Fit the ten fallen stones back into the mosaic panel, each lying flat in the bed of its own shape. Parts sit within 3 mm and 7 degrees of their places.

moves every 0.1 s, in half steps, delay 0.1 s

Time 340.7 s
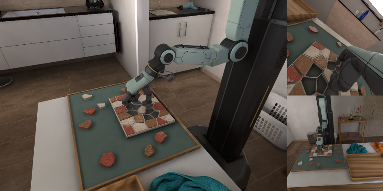C534 R492623410498600502406499467022t522527629i522585631m508553590r486548579e603572449

R454490511505454504500
R453490513505452504500
R451494514505450504500
R448496515504448506500
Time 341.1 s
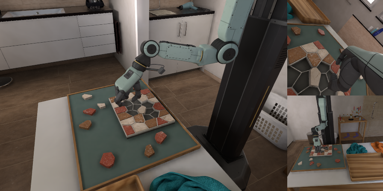C534 R483622413495600504421499438022t522527629i522585631m508553590r486548579e591572446

R446498517504444506500
R444498516504440506500
R441500517503438508500
R438502520503436508500
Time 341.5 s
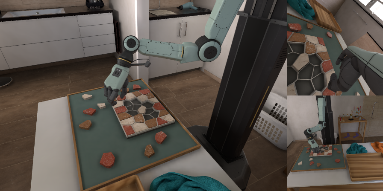C534 R469621417487599503460498408022t522527629i522585631m508553590r486548579e572570446

R442504520503440508500
R448506515501448507500
R455508514500452506500
R461510512500458504500
